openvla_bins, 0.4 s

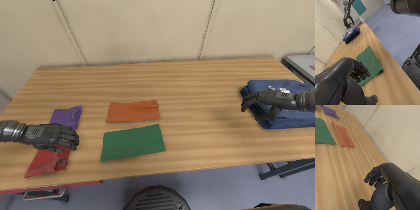R 361 32 515, -13 53 84, -71 -64 29, 41, tips 14 19 124, 21 75 125, 4 75 126, -13 76 122, -28 78 109. L -338 162 498, 22 60 77, -97 24 9, 45, tips 15 -17 124, 21 -77 125, 4 -77 125, -13 -77 122, -27 -80 109. Base. Head -6 49. Camera 1389, 0 -64 -77

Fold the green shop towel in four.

128 128 128 128 128 128 109 128 128 128 128 128 128 128 128 128 128 128 128 128 128 128 168 120 149 124 109 139 121 128 128 128 128 128 128 128 128 128 128 128 128 128 128 128 128 128 128 128 128
